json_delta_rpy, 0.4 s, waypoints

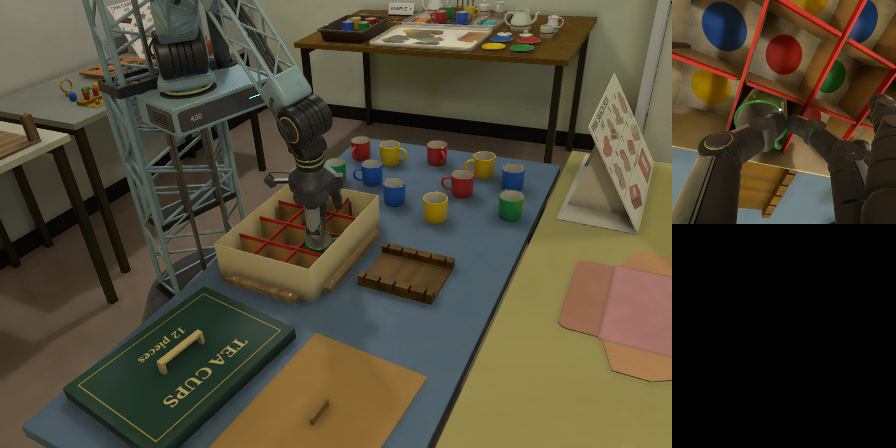R 682 -87 87, -10 11 -99, -60 78 15, 0, tips 0 -9 175, 30 100 175, 0 11 176, -30 97 176. Base. Camera 1525 -778 767, -64 56 -52, 69 72 -8

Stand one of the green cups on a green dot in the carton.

{"arm": {"position": {"x": 0.3, "y": -0.1, "z": -11.1}, "rotation": {"roll": 0.2, "pitch": -0.2, "yaw": -0.7}, "thumb": {"thumb_x": 0.0, "thumb_y": -1.1, "thumb_z": 0.0}, "index": {"index_x": 0.0, "index_y": -0.1, "index_z": 0.1}, "middle": {"middle_x": 0.0, "middle_y": 1.5, "middle_z": 0.4}, "ring": {"ring_x": 0.0, "ring_y": -0.6, "ring_z": 0.3}}}
